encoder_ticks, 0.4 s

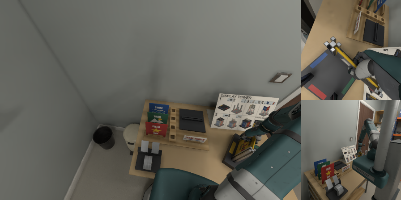R joints 34 47 93 41 -104, 471 -326 197, -22 -56 -80, 28 75 -60, 0, tips 20 60 114, 23 69 93, 5 72 98. Torso joints 789. Base. Head 18 50. Camera 13 196 937, 61 20 -77, 30 -95 0
2440,2581,3104,2511,868,0,20,60,114,23,69,93,5,72,98,789,0,0,2048,2250,2616

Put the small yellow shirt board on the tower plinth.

2439,2584,3104,2507,874,0,22,69,107,22,68,93,5,71,98,789,0,0,2048,2250,2616
